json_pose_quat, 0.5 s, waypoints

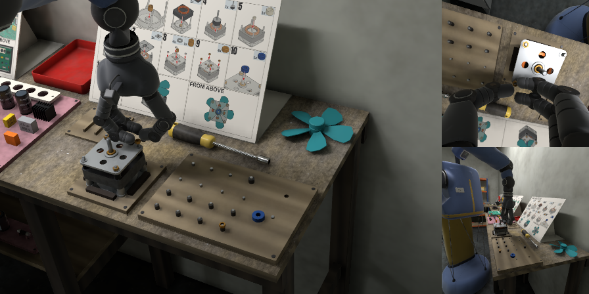R 664 27 71, -1 0 -100, -93 37 1, 1, tips 0 -14 158, 15 12 161, -15 9 159. Camera 787 -917 766, 2 79 -62, 99 -9 -7
{"arm": {"position": [0.664, 0.027, 0.071], "rotation": [0.003, 0.559, -0.829, -0.002], "gripper": 0.001, "thumb": [0.000, -0.014, 0.158], "index": [0.015, 0.012, 0.161], "middle": [-0.015, 0.009, 0.159]}}

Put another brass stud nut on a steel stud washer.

{"arm": {"position": [0.664, 0.027, 0.067], "rotation": [0.004, 0.559, -0.829, 0.002], "gripper": 0.000, "thumb": [0.000, -0.012, 0.157], "index": [0.015, 0.008, 0.159]}}
